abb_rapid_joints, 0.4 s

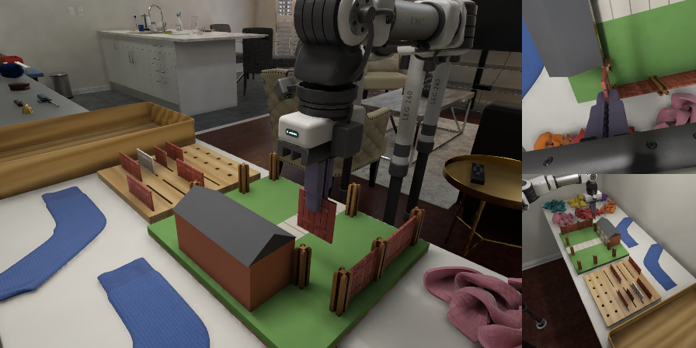R joints -61 99 90 68 81 93 87, 805 280 182, 0 -1 -100, -100 8 0, 3. Torso joints 602. Base. Camera 1141 483 406, -67 -60 -43, -67 74 0
MoveAbsJ [-60.8,99.3,90.3,68.0,80.9,93.1,87.4], vmax, fine, tool0;
g_MoveTo 2.8;
Set_torso [601.6];
Set_base [0.0,0.0,0.0];

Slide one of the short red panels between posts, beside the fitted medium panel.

MoveAbsJ [-60.6,97.4,91.8,65.5,82.6,91.2,90.0], vmax, fine, tool0;
g_MoveTo 0.0;
